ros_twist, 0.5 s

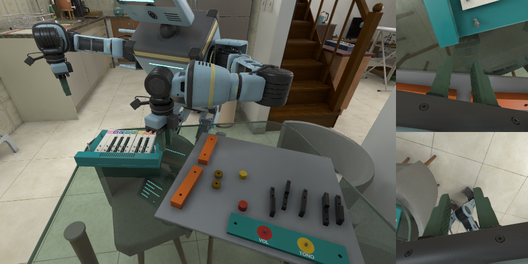R 419 -352 136, -1 0 -100, -47 -88 0, 32. L 498 179 81, 0 1 -100, -100 6 0, 26. Base. Camera 940 481 479, -77 -33 -55, -41 91 2

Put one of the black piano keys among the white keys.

right_twist: {linear: {x: 0.000, y: 0.000, z: 0.000}, angular: {x: 0.00, y: 0.00, z: 0.00}}
right_gripper: {position: 0.032}
left_twist: {linear: {x: -0.012, y: 0.171, z: -0.001}, angular: {x: -0.01, y: 0.00, z: 0.71}}
left_gripper: {position: 0.026}
cmd_vel: {linear: {x: 0.000, y: 0.000}, angular: {z: 0.000}}
